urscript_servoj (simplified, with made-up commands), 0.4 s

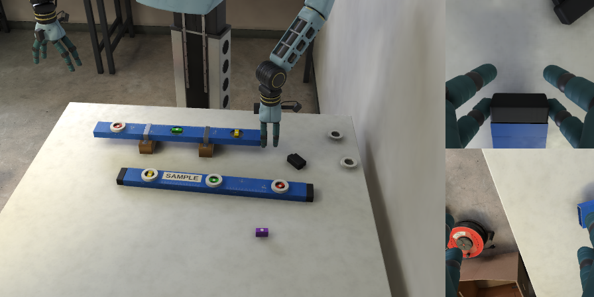R joints 56 57 -55 117 -104 103 140, 422 -230 237, 0 0 -100, -6 100 0, 112, tips 19 -66 131, 19 66 131, -19 66 131, -19 -66 131. L joints -9 98 -39 116 -108 46 52, 284 436 54, -2 4 -100, 94 33 -1, 40, tips 18 28 131, 19 -28 131, -19 -32 131, -19 32 131. Torso joints 720. Base. Camera 1364 775 929, -70 -33 -63, -42 91 0
right: servoj([0.9712, 0.9864, -0.9578, 2.0482, -1.8201, 1.7943, 2.4402])
right: rq_move(0)
right: set_thumb([0.019, -0.066, 0.131])
right: set_index([0.019, 0.066, 0.131])
right: set_middle([-0.019, 0.066, 0.131])
right: set_ring([-0.019, -0.066, 0.131])
left: servoj([-0.1509, 1.7126, -0.6751, 2.0280, -1.8903, 0.8089, 0.9033])
left: rq_move(164)
left: set_thumb([0.018, 0.028, 0.131])
left: set_index([0.019, -0.028, 0.131])
left: set_middle([-0.019, -0.032, 0.131])
left: set_ring([-0.019, 0.032, 0.131])
set_torso([0.720])
set_base([0.000, 0.000, 0.0000])

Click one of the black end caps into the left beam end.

right: servoj([0.9709, 0.9865, -0.9578, 2.0506, -1.8202, 1.7945, 2.4427])
left: servoj([-0.1522, 1.7141, -0.6775, 2.0274, -1.8940, 0.8066, 0.9053])
left: rq_move(59)
left: set_thumb([0.018, 0.052, 0.132])
left: set_index([0.019, -0.052, 0.131])
left: set_middle([-0.019, -0.015, 0.129])
left: set_ring([-0.019, 0.015, 0.129])
set_base([0.000, 0.000, 0.0007])
